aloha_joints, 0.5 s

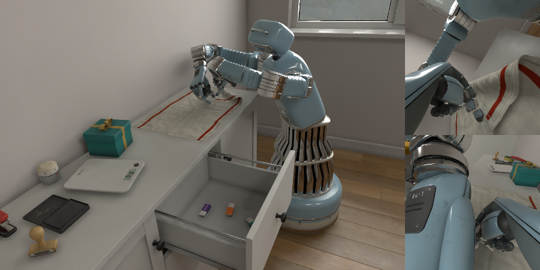R joints 112 64 -60 109 -66 59 -151, 523 70 270, -52 13 -85, 53 83 -19, 15, tips 17 61 127, 16 115 127, 6 69 81, -9 63 71, -20 61 62. L joints -54 137 99 114 147 -50 -82, 462 -18 267, 36 -22 -90, 52 86 -1, 15, tips 17 -61 127, 16 -115 127, 7 -70 82, -10 -63 71, -21 -61 62. Torso joints 93. Camera 699 1405 806, -8 -88 -48, -99 13 -7
[-0.946, 2.395, 1.728, 1.996, 2.574, -0.868, -1.423, 0.14, 0.017, -0.061, 0.127, 0.016, -0.115, 0.127, 0.007, -0.070, 0.082, -0.010, -0.063, 0.071, -0.021, -0.061, 0.062, 1.956, 1.112, -1.046, 1.894, -1.146, 1.030, -2.629, 0.14, 0.017, 0.061, 0.127, 0.016, 0.115, 0.127, 0.006, 0.069, 0.081, -0.009, 0.063, 0.071, -0.020, 0.061, 0.062, 0.093]

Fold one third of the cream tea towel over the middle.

[-0.961, 2.397, 1.656, 2.015, 2.577, -0.812, -1.492, 0.12, 0.016, -0.062, 0.127, 0.016, -0.116, 0.127, 0.007, -0.069, 0.081, -0.010, -0.063, 0.071, -0.020, -0.061, 0.062, 1.899, 1.105, -1.068, 1.917, -1.196, 0.983, -2.641, 0.12, 0.016, 0.062, 0.127, 0.016, 0.115, 0.127, 0.007, 0.068, 0.081, -0.009, 0.063, 0.071, -0.020, 0.061, 0.062, 0.093]
